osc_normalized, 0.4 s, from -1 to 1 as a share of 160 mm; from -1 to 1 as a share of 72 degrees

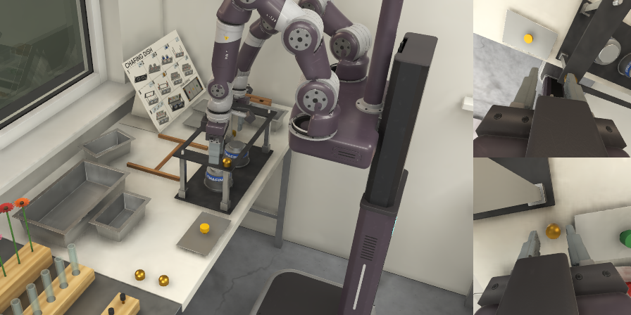R 471 -258 822, -1 21 -98, 100 1 -1, 45. L 321 233 1022, 4 0 -100, 22 -97 0, 46. Base. Camera -204 1395 1861, 31 -77 -55, -92 -39 4

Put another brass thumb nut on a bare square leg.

[0.003, 0.000, -0.128, 0.000, 0.000, 0.000, 0.03, 0.159, 0.609, -0.282, 0.021, -0.035, 0.333, 0.03, 0.000, 0.000, 0.000]
